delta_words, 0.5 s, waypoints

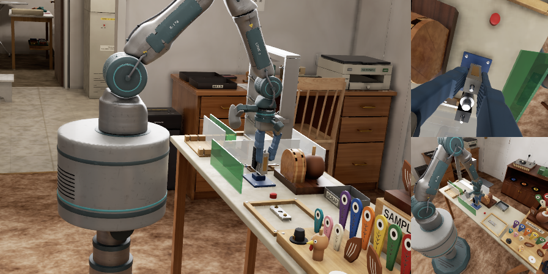R 225 564 1825, -1 100 0, -95 -1 -31, 23. Base. Camera 658, 2 26 96, 100 -7 0

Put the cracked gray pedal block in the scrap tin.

R right 1 up 16 close 8 B500500500
